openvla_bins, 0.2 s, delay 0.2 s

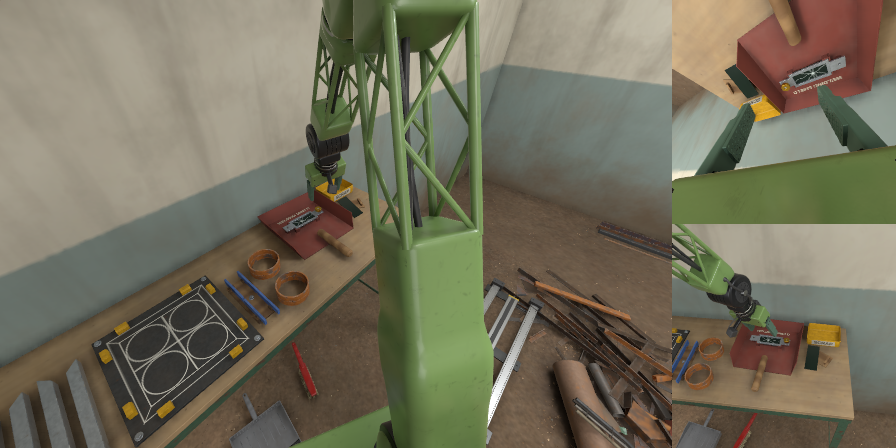R -38 -105 922, -7 46 89, -87 40 -28, 84. Base. Camera 1523, 0 -77 -64

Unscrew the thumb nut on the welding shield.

127 128 137 125 151 155 88 128 128 128
